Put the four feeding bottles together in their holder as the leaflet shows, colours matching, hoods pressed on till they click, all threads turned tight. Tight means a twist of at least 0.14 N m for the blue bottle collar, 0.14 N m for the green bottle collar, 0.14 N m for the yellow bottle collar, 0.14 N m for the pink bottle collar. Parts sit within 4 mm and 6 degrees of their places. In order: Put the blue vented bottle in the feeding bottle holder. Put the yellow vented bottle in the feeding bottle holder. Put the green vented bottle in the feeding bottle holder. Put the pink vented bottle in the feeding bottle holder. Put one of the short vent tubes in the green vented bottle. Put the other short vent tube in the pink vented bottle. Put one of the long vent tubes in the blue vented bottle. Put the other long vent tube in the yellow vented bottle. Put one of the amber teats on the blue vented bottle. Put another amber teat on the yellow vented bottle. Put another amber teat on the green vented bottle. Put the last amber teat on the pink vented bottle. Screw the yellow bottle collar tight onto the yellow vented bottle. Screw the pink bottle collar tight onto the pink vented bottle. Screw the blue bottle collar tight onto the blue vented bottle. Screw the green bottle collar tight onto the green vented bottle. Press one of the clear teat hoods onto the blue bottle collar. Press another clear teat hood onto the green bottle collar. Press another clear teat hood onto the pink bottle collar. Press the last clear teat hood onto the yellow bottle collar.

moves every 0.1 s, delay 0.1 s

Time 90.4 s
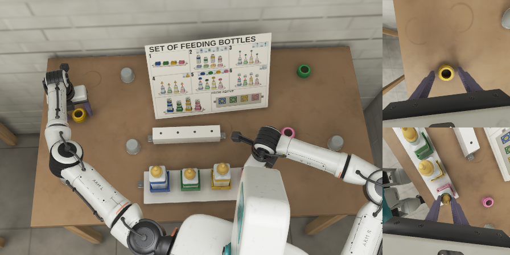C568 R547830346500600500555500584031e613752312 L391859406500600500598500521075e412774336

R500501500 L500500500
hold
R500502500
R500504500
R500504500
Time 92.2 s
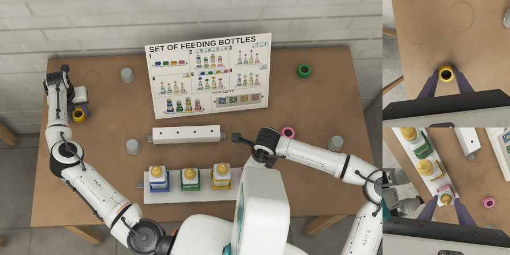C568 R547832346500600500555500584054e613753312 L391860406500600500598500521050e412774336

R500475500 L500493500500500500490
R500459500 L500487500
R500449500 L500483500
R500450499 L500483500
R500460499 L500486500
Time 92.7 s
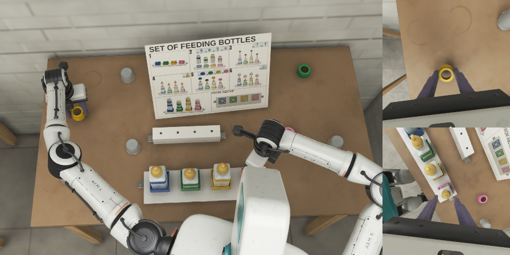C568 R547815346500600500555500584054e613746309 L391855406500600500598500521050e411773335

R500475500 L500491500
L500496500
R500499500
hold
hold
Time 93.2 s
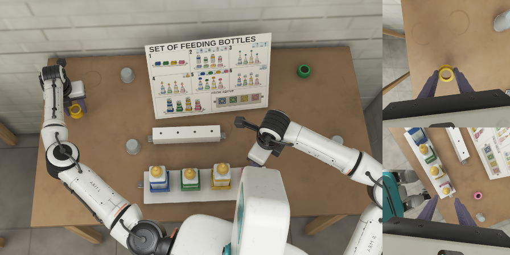C568 R547803346500600500555500584054e612741308 L391850406500600500598500521050e410771334

B500500505
B500500519
L499500499 B500500536
R498500500 L498501498 B500500549
R498500500500499500500 B500500552
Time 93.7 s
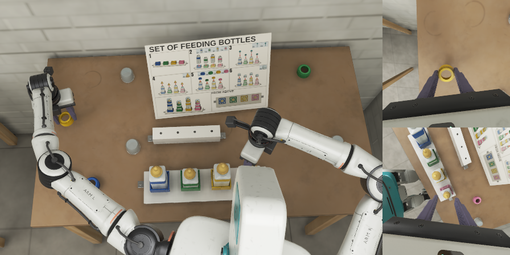C568 R542803347500600500550500587054e609741313 L382850398500600500596500527050e406771327

L499500500 B500500545
B500500530
R501500500 L501499501 B500500512
R502500500 L502499502
hold
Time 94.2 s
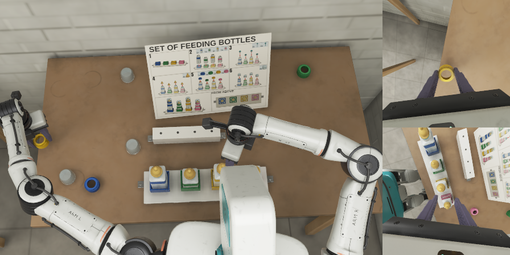C568 R528803349500600500537500593054e599741324 L363851377501600501592499540050e396771310

hold
L500501499
hold
hold
R501501501 L502499500
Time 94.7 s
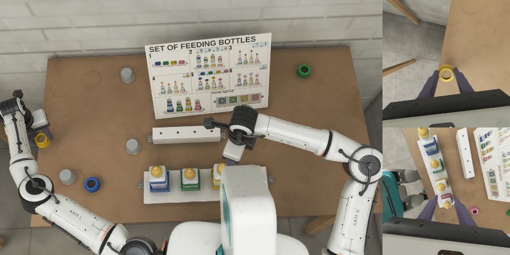C568 R529803349500600500537500593054e600741324 L364851377500600500592500540050e396771311

R508506506500499500500 L513496500
R517513512500497500521 L526492499500499500500
R525519518500495500500 L541487499500498500500
R529523522500493500500 L552484499500498499500
R531525523500491500500 L556483498499498499500
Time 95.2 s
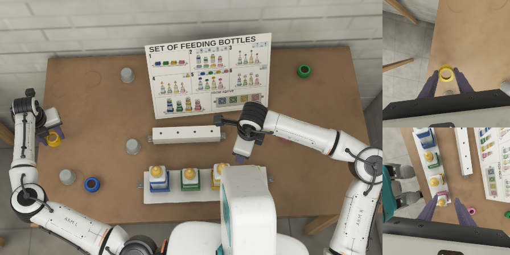C568 R535809354500600500533500595054e605745324 L375847377500600501591500541050e393770305

R531525523500490500500 L557483498499497499500
R531525523500490500500 L558484498499497499500
R532525524501489500500 L558483498499497499500e503492505
R532525524501488499500 L558483499499496499500e505489509
R532524524500488499500 L558483499500496499500e507489513
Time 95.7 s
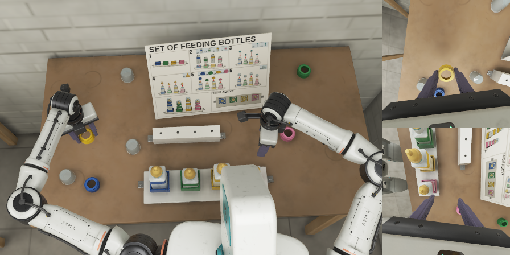C568 R555824368500600500511500599075e615755324 L409837376499600501588500547050e393768302

R531525523500489500500 L557484498499497499500e509489516
R531525523501489500500 L557483496499497499500e511487518
R531525524501489500500 L557483494500496499500
R531526523501490500500 L557482492500496499500
R529527521501491499500 L556483488499496499500
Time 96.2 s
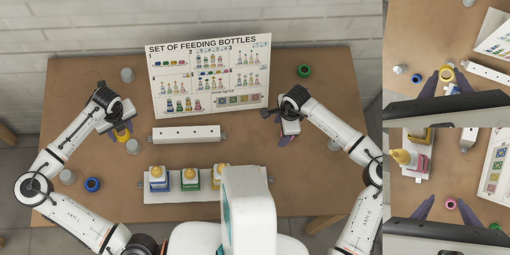C568 R572838381500600499489500599075e620765324 L441827374499600501585500553050e398762311

R524527519500493500500 L555483485499496499500e517483519
R517523513500495500500 L554483482500496499500e519481518
R510518507501497500500 L554483480500496499500e521482518
R504510503 L553483479499496499500e524481518
L553483479499496499500e528479518
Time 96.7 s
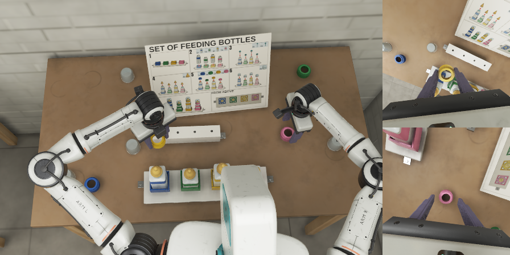C568 R582851389500600499479501598075e620772325 L472817365499600501580500560050e408752322

L553482478500497499500
R500500500 L553483478500497499500
L553483478500497499500
L553484479500497499500e541478513
L553490479499497499500e544480511
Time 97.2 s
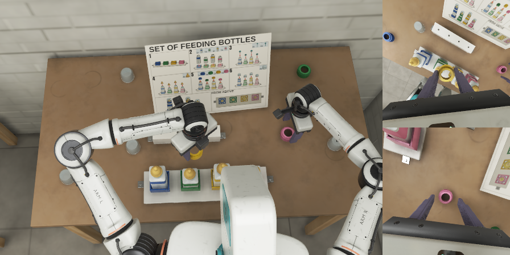C568 R582851389500600500479500598075e620773324 L498809354499600501577500564050e427741332

L550497480499498499500
L536509486500499499500
L520518492
L508514497
hold
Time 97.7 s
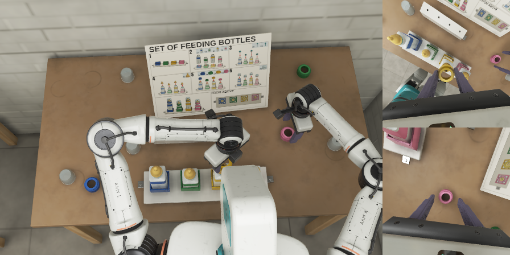C568 R582851389500600500479500598075e620773324 L521811344500600500574500567050e447735337

hold
hold
L500500500
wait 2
R499509499 L499509499
R499518498 L498517499
R499521498 L499521500
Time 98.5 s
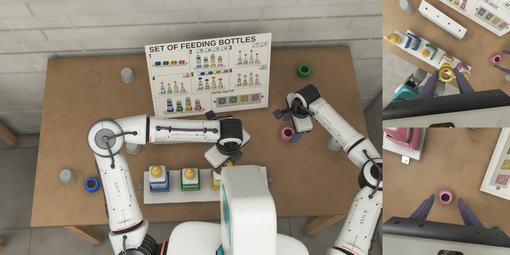C568 R582852389500600500479500598075e620774324 L521813344500600500574500567050e447736338

R500518499 L500521500
R500511500 L500520500
L500518500e502504503
L500510500
hold
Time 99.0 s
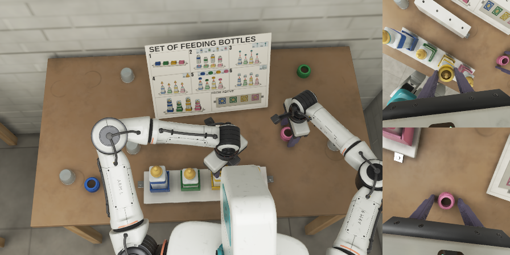C568 R582860388500600500479500598075e619777325 L521824344500600500574500567050e448740341

L500501500
hold
L500501500500503500500
L500502500500519500500
L500502500500536500500
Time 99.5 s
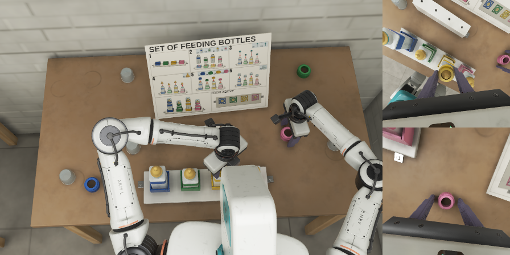C568 R582860388500600500479500598075e619777325 L521824344500600500578500562050e448740341

L500502500500543500500
L500502500500545500500
L500502500500545500500
L500502500500545500500
L500502500500545500500
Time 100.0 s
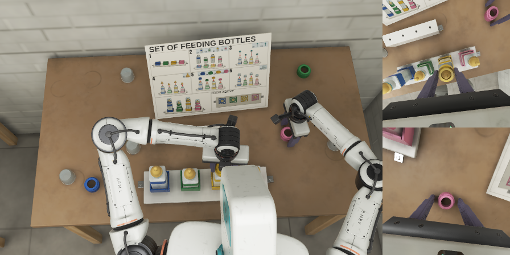C568 R582860388500600500479500598075e619777325 L521824344500600500599500485050e446747343

L499502500500545500500
L499502500500545500500
L500502500500545501500
L500502500500545501500
L499502500500545500500
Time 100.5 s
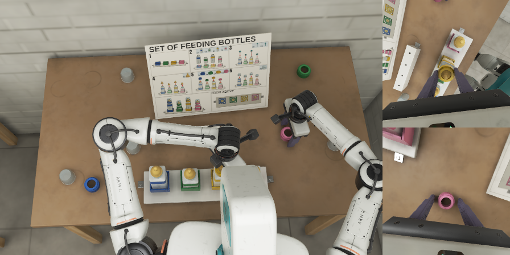C568 R582860388500600500479500598075e619777325 L521825344500600500553500415050e446753345

L499502500500545500500
L499502500500546500500
L500503500500546500500
L500502500500545500500
L500502500500545500500
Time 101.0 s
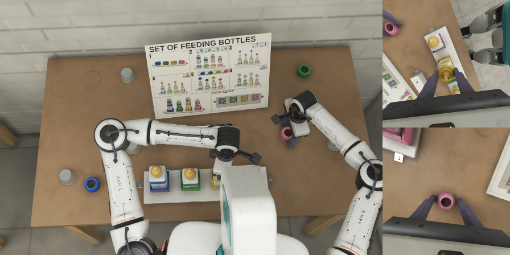C568 R582860388500600500479500598075e619777325 L521825344500600500478500402050e446758347

L500502500500545500500
L499502500500545500500
L499502500500545500500
L500502500500545500500
L500503500500545500500
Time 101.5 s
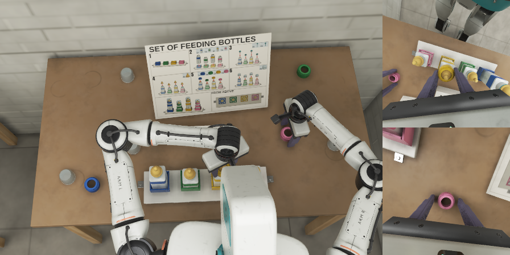C568 R582860388500600500479500598075e619777325 L521825344500600500408500461050e446763348

L500502500500546500500
L500502500500546500500
L500502500500545500500
L499502500500545500500
L499502500500545500500
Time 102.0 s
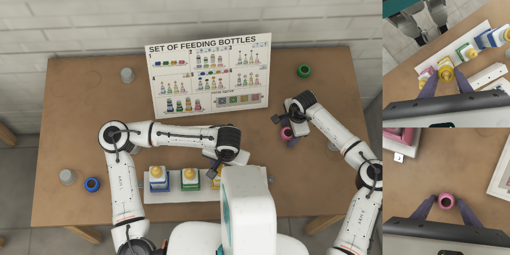C568 R582860388500600500479500598075e619777325 L521825344500600500410500545050e447767348

L500502500500545500500
L500502500500537500500
L500502500500519500500
hold
hold
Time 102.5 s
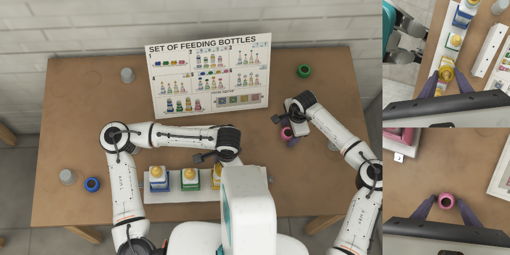C568 R582860388500600500479500598075e619777325 L521825344500600500451499587050e447769349

L500500500
hold
hold
hold
L500500500500500500510
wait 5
L500500500500499500500
L500501500500484500500
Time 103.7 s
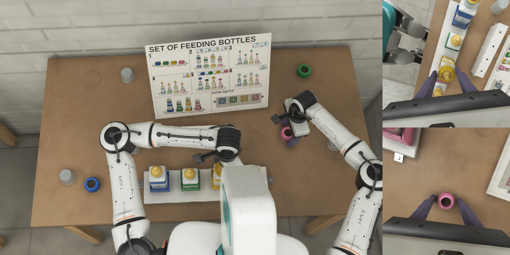C568 R582860388500600500479500598075e619777325 L521825344500600501451499587060e447769349

L500502500500462500500
L500501500500450499500
L499500500500447499500e498495499
L499500500500447500500
L500500500500447500500
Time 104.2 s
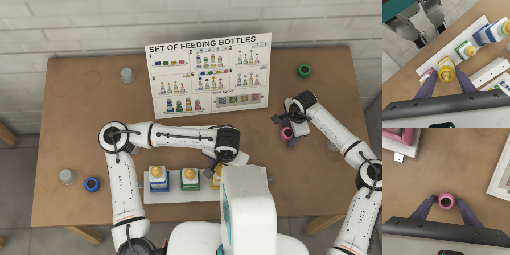C568 R582860388500600500479500598075e619777325 L521825344500600500407500536060e446769348

L501500500500447500500e499493499
L500500500499447500500
L500499500500447500500
L500499500500447500500
L500500500500447500500e499492499
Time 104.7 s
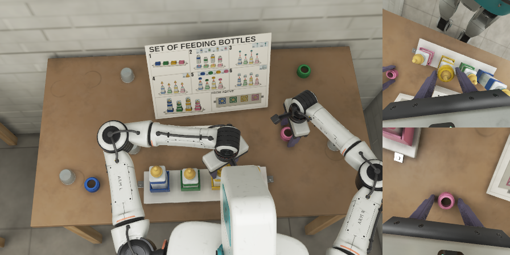C568 R582860388500600500479500598075e619777325 L521825344500600500421500438060e446766348

L500500500500447500500
L500500500500447500500
L500500500500447500500
L500500500500447500500e500494499
L500500500500448500500
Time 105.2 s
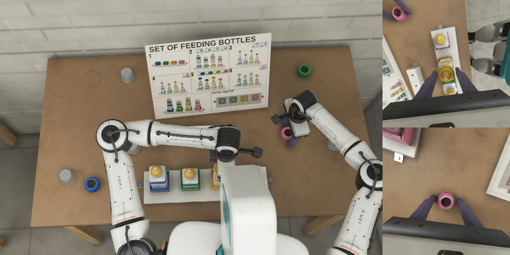C568 R582860388500600500479500598075e619777325 L521825344500600500512500401060e446762348

L500500500500448500500e498491498
L500500500500447499500
L500499500500447499500
L500499500499448500500
L500500500499463500500
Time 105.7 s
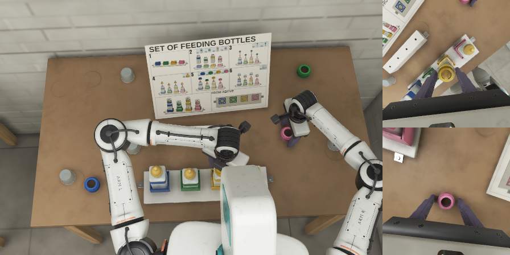C568 R582860388500600500479500598075e619777325 L521825344500600501591500458060e446758347

L500500500500485500500
hold
L500500500500500500484
hold
hold
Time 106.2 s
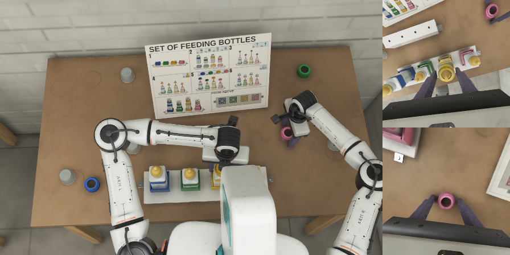C568 R582860388500600500479500598075e619777325 L521825344500600500600500491060e446758346

hold
hold
hold
L500500500500501500500
L500500500500516500490e500499500
L500500500500538500500
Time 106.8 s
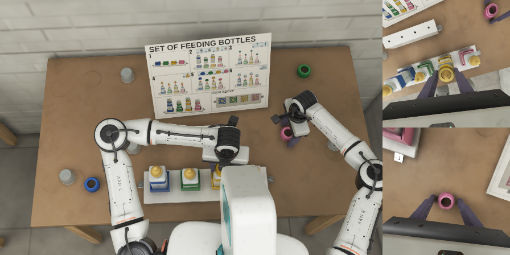C568 R582860388500600500479500598075e619777325 L521825344500600500599500486050e446758346

L500500500500550500500
L500500500500553500500
L500501500500553500500e500505501
L500501499500553500500
L500500499500553500500
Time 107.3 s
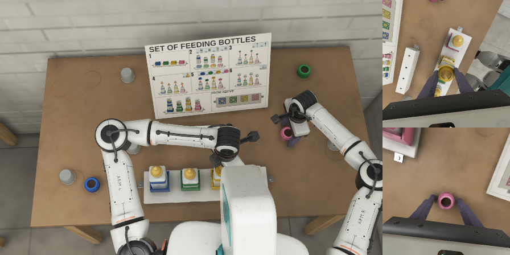C568 R582860388500600500479500598075e619777325 L521825344500600500546500411050e446761347

L500500500500553500500
L500501500500553500500e502506501
L500501500500553500500
L500500499500553500500
L500500499500553500500e502505501
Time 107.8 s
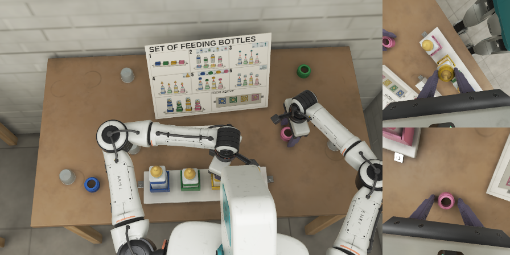C568 R582860388500600500479500598075e619777325 L521825344500600500448500415050e446764348

L500501499500553500500
L500501500499553500500
L500501500499553501500e501505501
L500500499500553501500
L499500499500553500500
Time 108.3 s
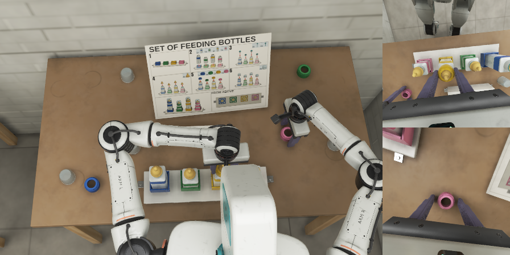C568 R582860388500600500479500598075e619777325 L521826344500600500400500501050e447768348

L499501500500553500500
L500501500500553500500e501503500
L500501500500552501500
L500500500500537501500
L499500500500515500500
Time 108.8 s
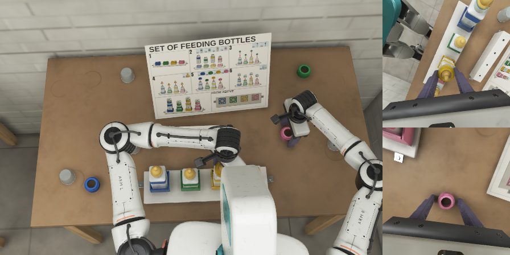C568 R582860388500600500479500598075e619777325 L521826344500600500445500584050e447770349

hold
hold
L500500500500500501510
hold
hold
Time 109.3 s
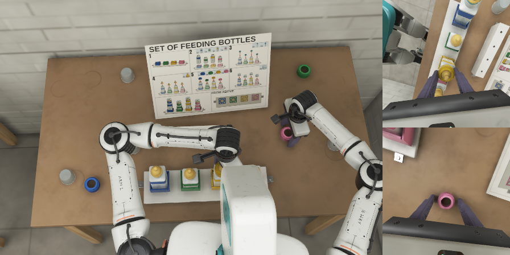C568 R582860388500600500479500598075e619777325 L521826344500600500451500587050e447770349

hold
hold
L500500500500484500500
L500500500500463500500e499497500
L500500500500451500500
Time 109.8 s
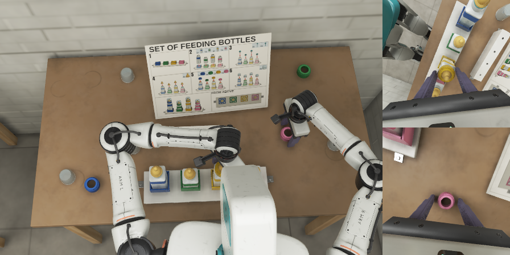C568 R582860388500600500479500598075e619777325 L521826344500600500436500577060e447770349

L500501500500449500500e497493499
L500501500500449500500
L501499501500448499500
R500499500 L501499500500448499500
L499500500500449500500
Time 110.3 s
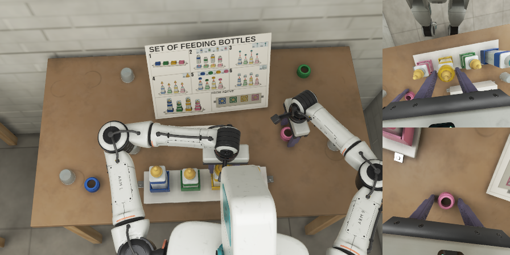C568 R582860388500600500479500598075e619777325 L521826344500600500401500488060e446768348

L500500500500449500500e499492499
L500500500500448500500
L500500500500448500500
L500500500499449500500
L500500500499449500500
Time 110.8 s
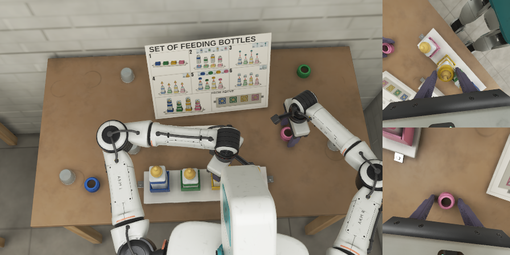C568 R582860388500600500479500598075e619777325 L521826344500600501456501410060e446765348

L500500500500448500500e500493499
L500500500500448500500
L500500500500449500500
L500500500500449500500e500493499
L500500500500449500500
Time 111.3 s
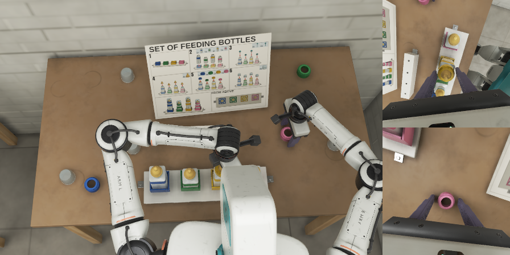C568 R582860388500600500479500598075e619777325 L521826344500600500543500410060e446762347

L500500499500449500500
L500500499500448500500e499492498
L500500500500448499500
L500500500500449499500
L500500500499465500500
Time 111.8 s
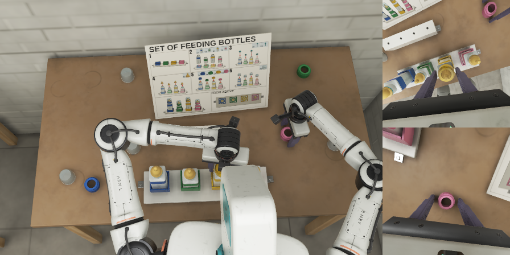C568 R582860388500600500479500598075e619777325 L521826344500600501599500487060e446758347

L500500500500486500500
L500500500500497500500
L500500500500500500484
hold
hold
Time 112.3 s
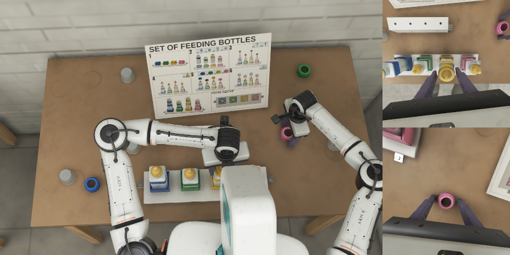C568 R582860388500600500479500598075e619777325 L521826344500600500598500519060e446757346

hold
hold
hold
L500500500500520500500e500500500
L500500500500541500490
L500500500500547500500
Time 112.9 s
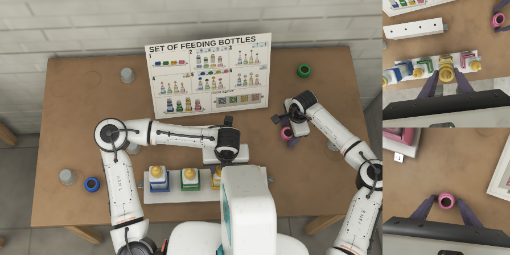C568 R582860388500600500479500598075e619777325 L521826344500600500600500497050e446757346

L500500500500547500500
L500500500500547500500e500505501
L500500500500547500500
L500500500500547500500
L500500500500547500500
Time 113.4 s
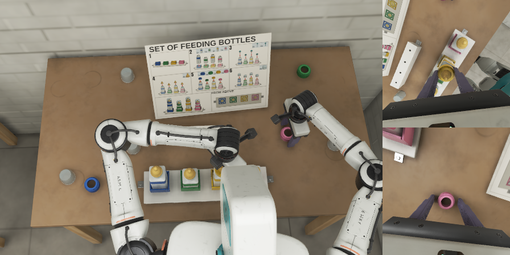C568 R582860388500600500479500598075e619777325 L521826344500600500559500419050e446761347

L500500500500547500500e501502500
L500500499500547501500
L500500499500547501500
L500500500499547500500
L500500500499547500500
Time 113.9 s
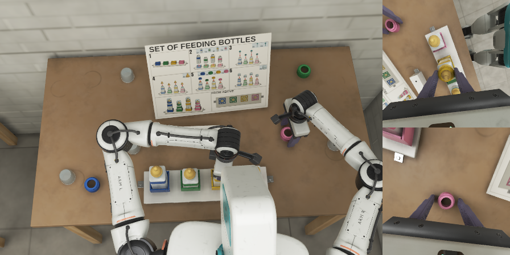C568 R582860388500600500479500598075e619777325 L521826344500600501472501404050e446764348

L500500499500547500500e502504501
L500500499500548500500
L500501499500548500500
L500501500500547500500
L500500500500545501500e500500500
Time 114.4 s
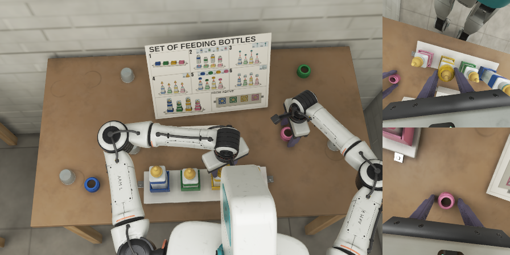C568 R582860388500600500479500598075e619777325 L521826344500600501407501463050e446767348

L500500500500534501500
L499500500500522500500
L499500500500518500500
L500500500500517501500
L500500500500517501500
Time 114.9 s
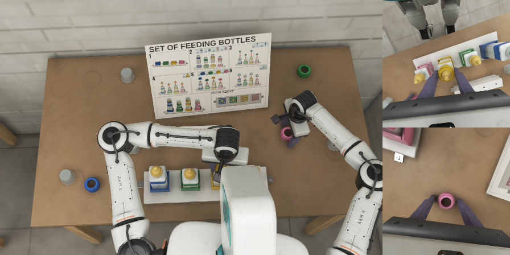C568 R582860388500600500479500598075e619777325 L521826344501600500401501516050e446768348

L499500499500516500500
L499500499500512500500
L500500500500509500500
L500500500500508501500
L500500500500507500500
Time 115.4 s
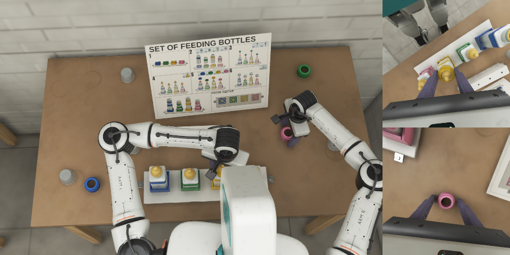C568 R582860388500600500479500598075e619777325 L521826344500600500407500536051e446769348

L500500500500506500500
L500500499500506500500
L500500500500506500500
L500500500500500500500
hold
